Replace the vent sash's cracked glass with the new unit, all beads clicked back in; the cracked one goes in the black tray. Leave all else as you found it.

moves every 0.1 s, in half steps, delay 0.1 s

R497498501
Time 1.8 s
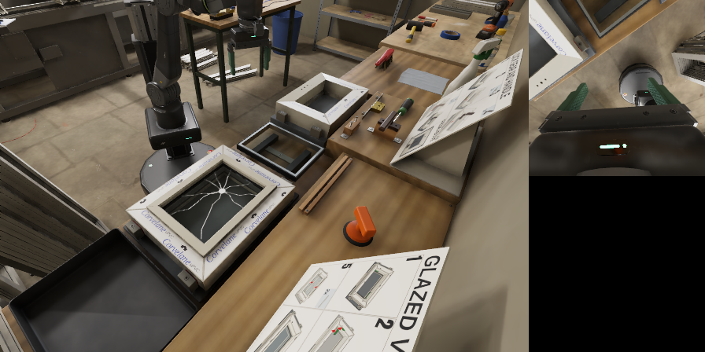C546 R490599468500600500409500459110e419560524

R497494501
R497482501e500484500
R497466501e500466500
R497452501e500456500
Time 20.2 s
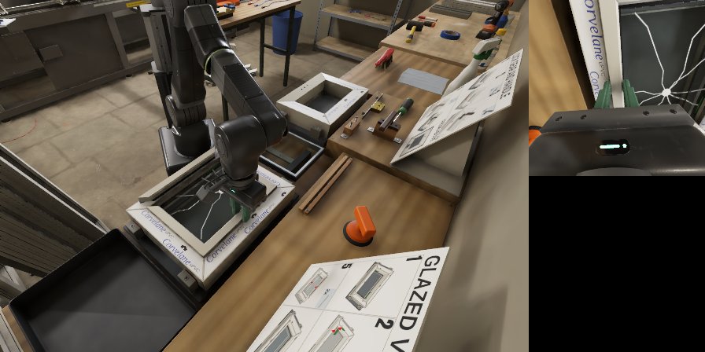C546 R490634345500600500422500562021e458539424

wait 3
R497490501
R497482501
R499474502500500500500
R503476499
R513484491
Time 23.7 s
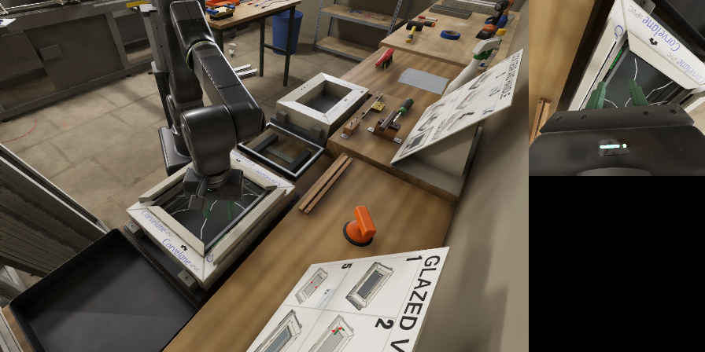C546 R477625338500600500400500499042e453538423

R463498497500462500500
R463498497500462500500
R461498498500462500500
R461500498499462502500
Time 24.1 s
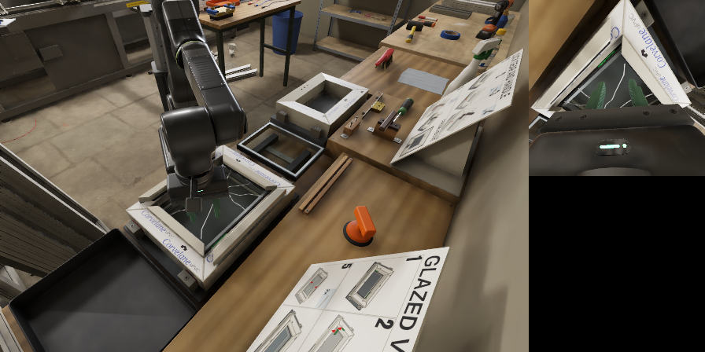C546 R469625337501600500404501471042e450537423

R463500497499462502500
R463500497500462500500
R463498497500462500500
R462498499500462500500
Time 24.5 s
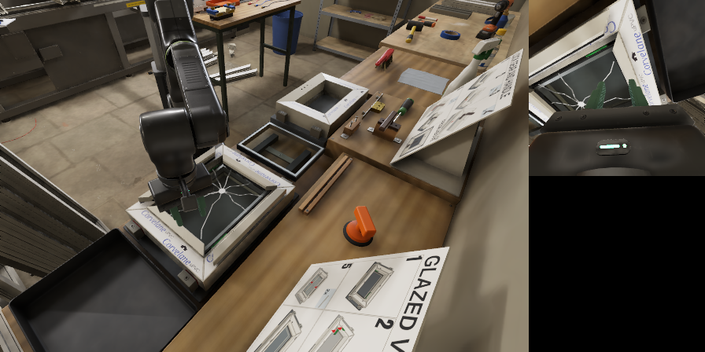C546 R462625336500600500415500448042e447537423

R463500497500462500500
R465504498500464500500
R474522498500474500500
R484538501499484502500
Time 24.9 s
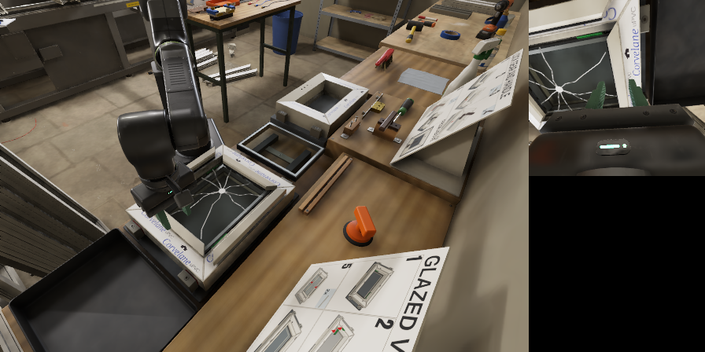C546 R454626335500600500434501425042e444537422

R493542501
R499532502500498500500
R501518503
hold
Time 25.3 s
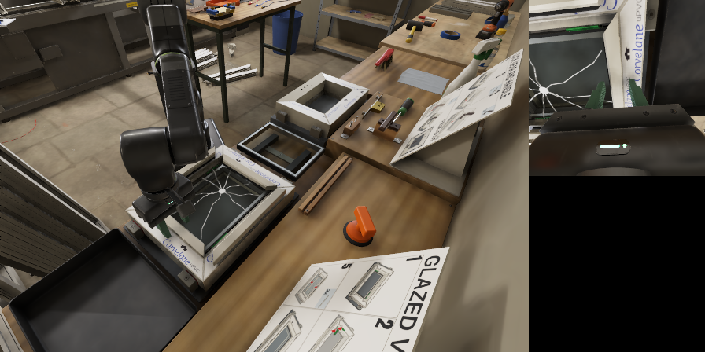C546 R453634335500600501438501421042e444538420

hold
R499498502500500500460
R499498502500500500460
R499498502500500500460
hold
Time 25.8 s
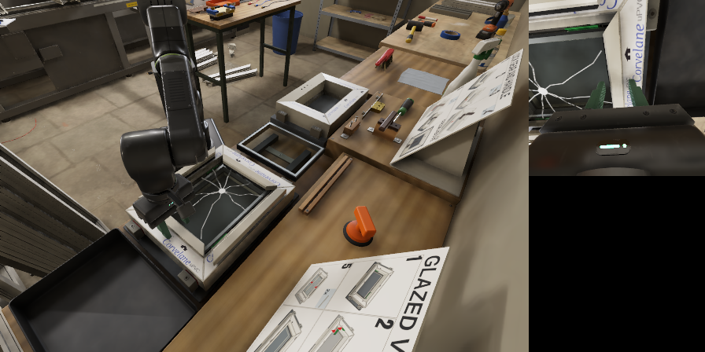C546 R453634335500600501438501421036e445538419

R499498502498500499475
hold
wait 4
R499490502
R499482502
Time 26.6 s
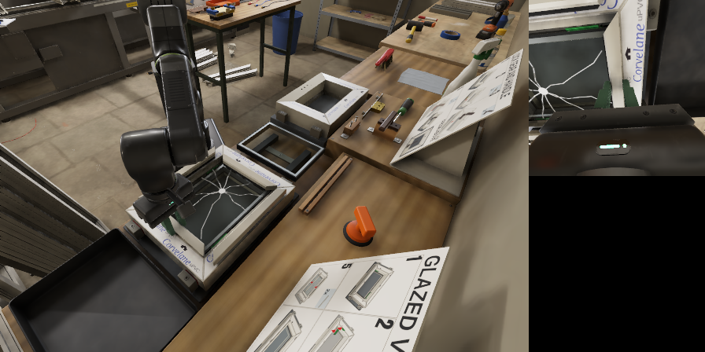C546 R453634335500600500438501421021e444538419

R498474499
R496478498
R490482488
R481490479
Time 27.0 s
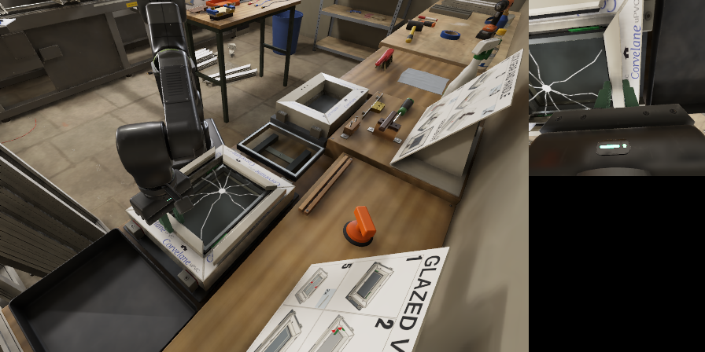C546 R452631335500600500438500422021e444537421

R479502476
R480512478
R488514487
R496510495499500502521
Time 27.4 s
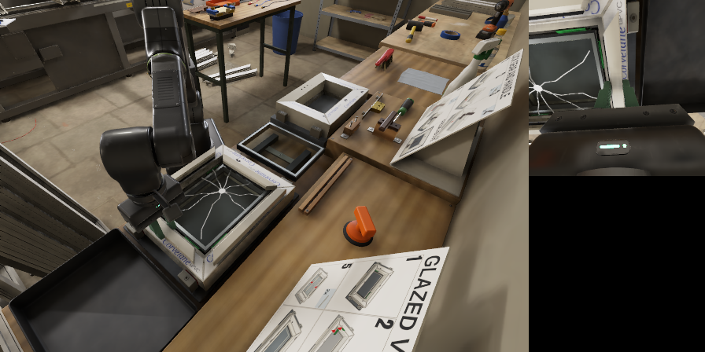C546 R448631330501600500438500421021e443539417

hold
R501502503500500500500
hold
hold
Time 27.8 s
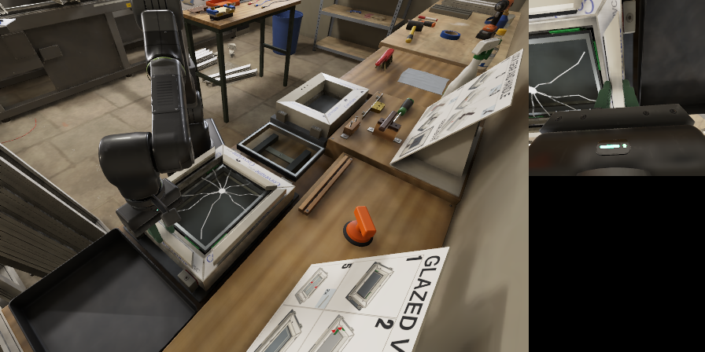C546 R448632329500600500438500421021e443540415

R499498502
hold
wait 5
R502498501
hold
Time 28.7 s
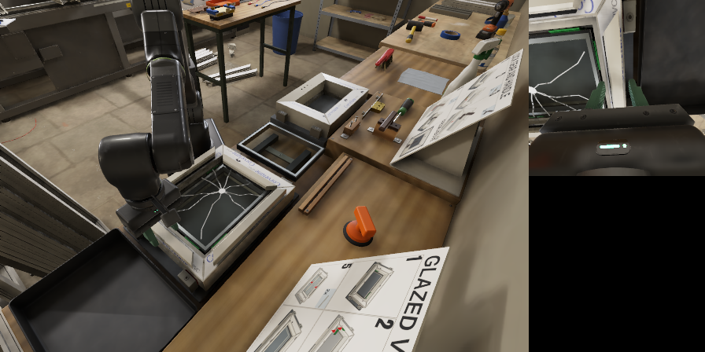C546 R448632329500600500438500421042e443540415

hold
hold
R500478504
R503460508
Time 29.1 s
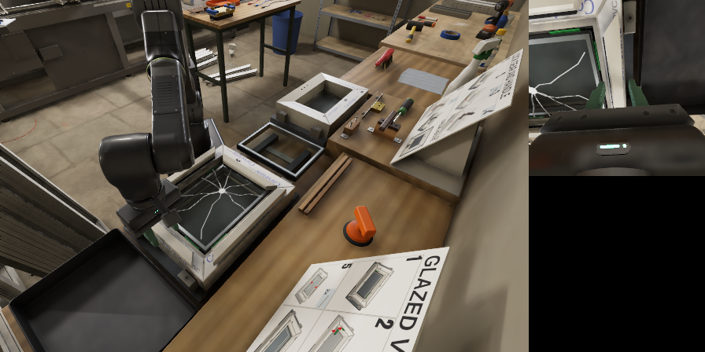C546 R448632329500600500438500421042e443540415

R518458527
R535472547
R553484567
R562494581
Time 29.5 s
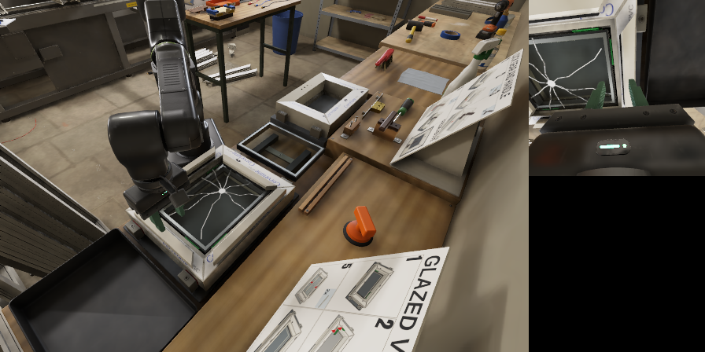C546 R452625334500600500438500421042e443537422

R567500588
R567500588
R567500588
R567498588
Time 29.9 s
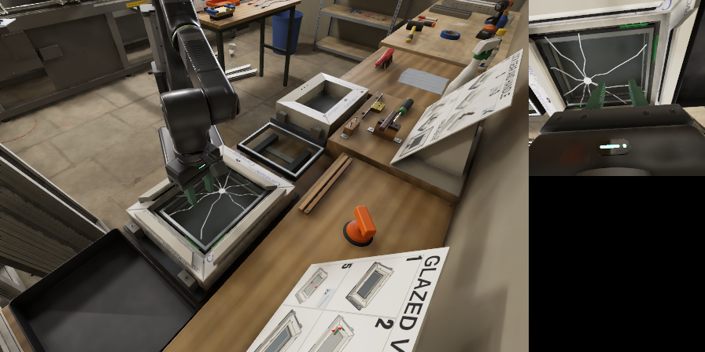C546 R468625354500600500438500421042e445532435

R566498590
R566500587
R564502586
R560504580
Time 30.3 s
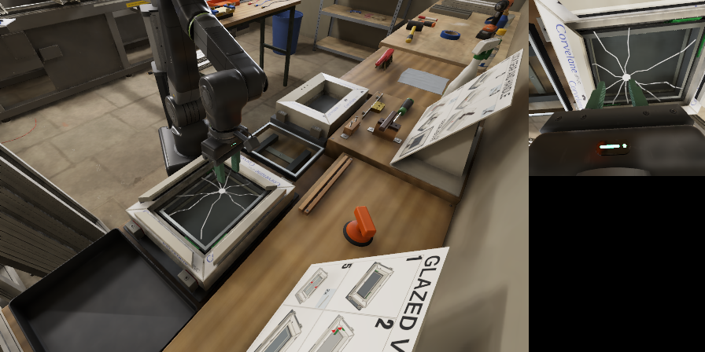C546 R480625370500600500438499422042e444529447

R546522559
R528542534
R511544514
R502532505
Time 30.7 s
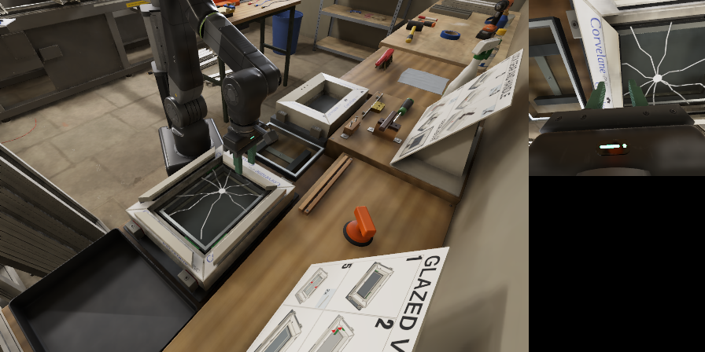C546 R491631383500600500438500422042e445528451

R499516502
hold
R500500500
R500500500500500500460
R500500500500500500460
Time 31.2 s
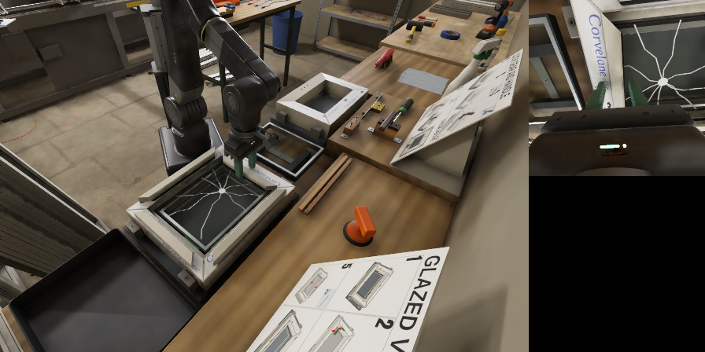C546 R491634384500600500438500422042e447529450

R498498499500500500460
hold
R499500502500500500461
hold
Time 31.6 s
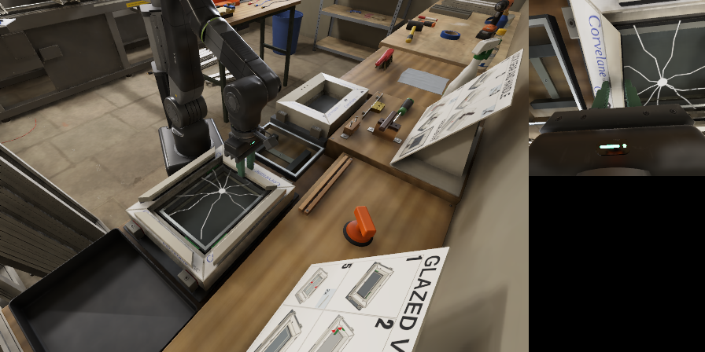C546 R491634383500600500438500422022e447529450

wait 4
R499490502
R499482502
R500474504
R502478505
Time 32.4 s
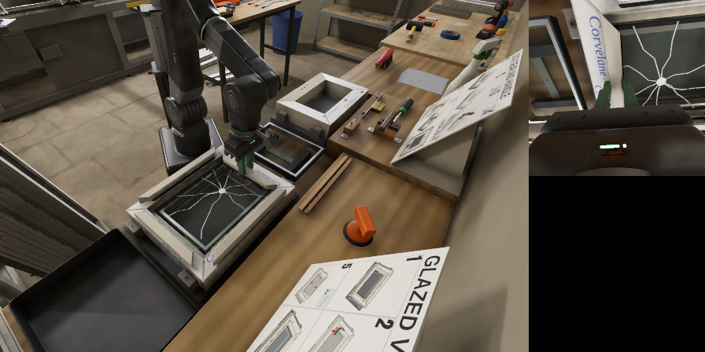C546 R491633383500600500438500422021e446529451

R511482514
R517490524
R519502528
R517512524
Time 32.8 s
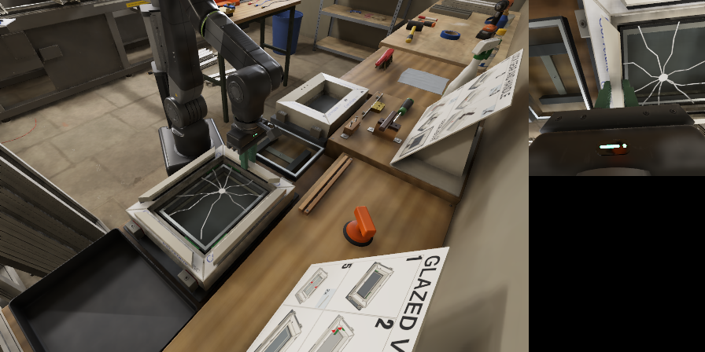C546 R493629386500600500438500422021e445528453

R511514514
R504512506500500500521
hold
hold
